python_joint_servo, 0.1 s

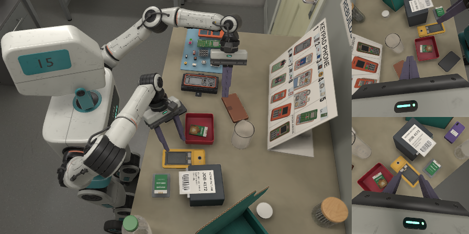R joints 148 12 -112 107 -56 91 131, 375 -99 112, 27 -35 -90, -80 -59 -1, 61. L joints 125 20 -119 49 -26 88 -67, 568 87 161, -2 -53 -85, -100 5 -1, 0. Torso joints 391. Base. Camera 418 -576 1053, -4 53 -85, 100 2 -3
right.servo_j([2.588, 0.212, -1.952, 1.861, -0.972, 1.592, 2.284])
right.gripper.move(0.061)
left.servo_j([2.180, 0.343, -2.075, 0.854, -0.450, 1.531, -1.164])
left.gripper.move(0.000)
torso.move(0.391)
base.move(0.000, 0.000, 0.000)

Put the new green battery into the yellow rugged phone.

right.servo_j([2.611, 0.253, -1.994, 1.871, -0.922, 1.630, 2.376])
left.servo_j([2.181, 0.343, -2.075, 0.855, -0.450, 1.531, -1.163])
left.gripper.move(0.005)
